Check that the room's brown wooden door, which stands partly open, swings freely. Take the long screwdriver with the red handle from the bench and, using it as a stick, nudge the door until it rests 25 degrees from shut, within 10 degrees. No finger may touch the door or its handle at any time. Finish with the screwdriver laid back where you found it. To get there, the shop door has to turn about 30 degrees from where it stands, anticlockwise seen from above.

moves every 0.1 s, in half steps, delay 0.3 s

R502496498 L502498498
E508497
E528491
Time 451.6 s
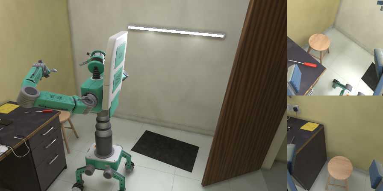C527 R346672750408537489496517598116e454708779 L314658628485556581580459543116e341645502

E558481
E590470
E618460
E639453
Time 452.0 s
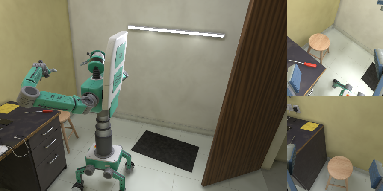C527 R346672750408537489496518598116e454708779 L314659628485556581580459543116e341645502

E652449
L502496497 E655449
E647451
E630457
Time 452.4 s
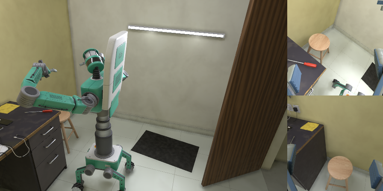C527 R346672750408537489496518598116e454708779 L314659628485556581580459543116e341645502

E605465
E573476
hold
hold
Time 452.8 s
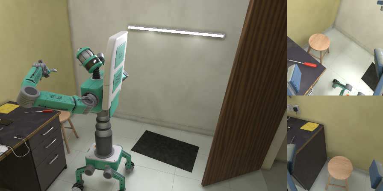C527 R346672750408537489496517598116e454708779 L314658628485556581580459543116e341645502

hold
hold
hold
hold
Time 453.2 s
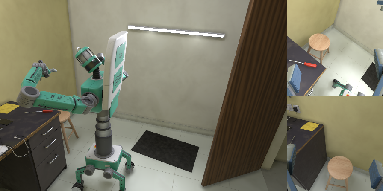C527 R346672750408537489496517598116e454708779 L314658627485556581580459543116e341645502

hold
L498512502498492502460
L495526509494482503460
L494536515492476503460
L490542518490474503500
L488546518490470503500
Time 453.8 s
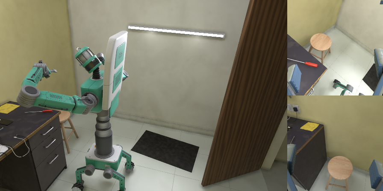C527 R345672750408537489496517598116e454708779 L313661628481557580578460547116e342644503

L488548518488468504460e502452554
L489550520489468506480e495460563
L489554520489466506500e488466572
L488554518488466504500
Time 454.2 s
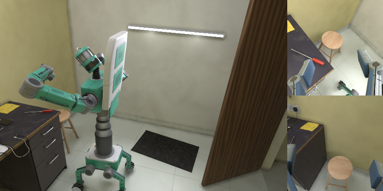C527 R345672750408537489496517598116e454708779 L311671633464562570567465565076e344634510

L488554518490466503500
L486556518491466505500
L486560518489468506500e478496596
L488560518488468504500e478504600
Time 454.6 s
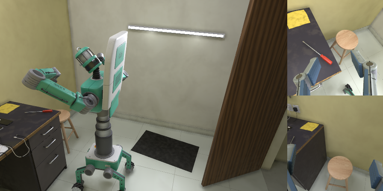C527 R346672751408537489496517598116e453708779 L308683638447566553550474583058e342626524

L488562518488466504500e483508606
L488562518488468504500e485516607
L487566520489468506500e487524607
R501496496 L485570518489468506500e490534609
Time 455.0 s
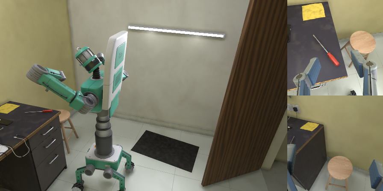C527 R345672750408537489496517598116e453708779 L304697642434568533529483594058e338625544

L486574518490468503500e489546605
L484580516490468503500e491556602
L484586514488470504500e492566600
L486584512490474503500e494570584
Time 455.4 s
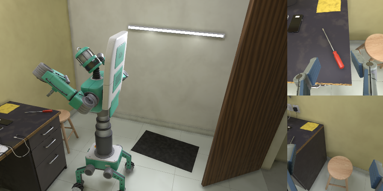C527 R345672750408537489496518598116e453708779 L301713647426567509505492600058e335630567

L487578508494480503500e493568564
L488568502496488503500e494558543
L490554497e494546529
L495530497
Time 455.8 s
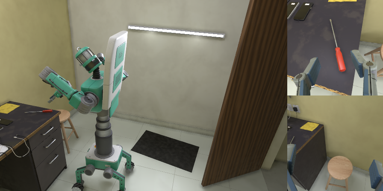C527 R345672751408537489496518598116e453708779 L297732651425565488484499599058e334643587

L500506498
hold
hold
hold
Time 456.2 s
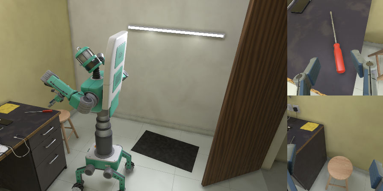C527 R345672750408537489496517598116e453708779 L295742651425564485480500598058e332652594

hold
L502494498500498500500
L503494495
hold
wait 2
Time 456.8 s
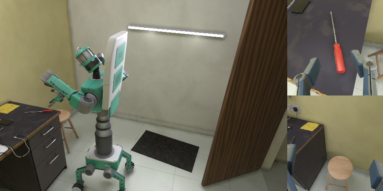C527 R345672750408537489496517598116e453708779 L295741651425564484479500598058e332652594

L490512497
L477528495e490532503
L471540494e477556493
L469544494e476560489
L473544494e486552500
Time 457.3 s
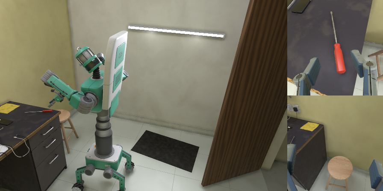C527 R346672750408537489496517598116e453708779 L294742651425564484479500598058e332653594

L479540495e493542505
L487532496
L493522497
L498510498
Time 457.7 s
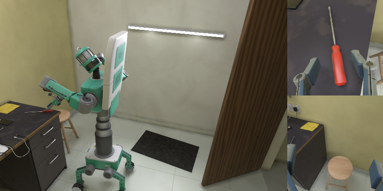C527 R345672750408537489496517598116e453708779 L287752650425565484479500598058e328664592

hold
hold
hold
L502496498500502500460
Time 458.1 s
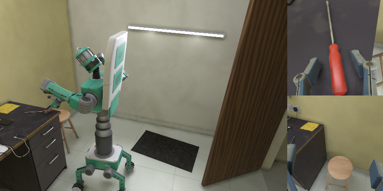C527 R345672750408537489496517598116e453708779 L285758650425564484479500598058e327668593

L502498498500500500460
L502498498500500502460
hold
L502496498502500500460
L502496498502500500473
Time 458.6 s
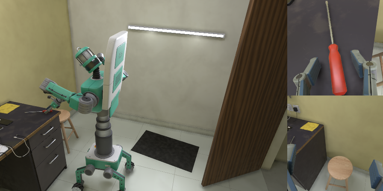C527 R345672750408537489496517598116e453708779 L285758650425564484480500598058e327668593

L500496498500500500500
hold
L502486498
L504466497
